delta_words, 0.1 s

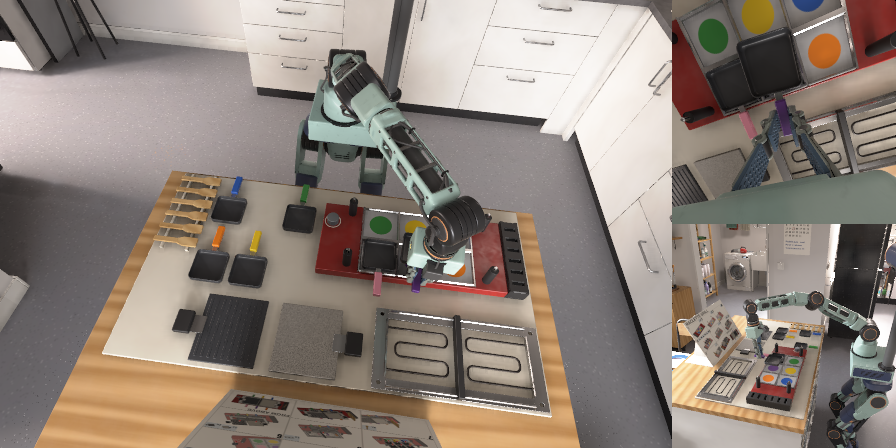R 214 780 404, 1 99 15, 98 3 -21, 17. Base. Camera 892, 3 82 57, 100 -4 0

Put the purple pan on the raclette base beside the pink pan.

R right 9 down 10 near 3 tipnear 1 ccw 5 tipright 1 close 9 B500500500
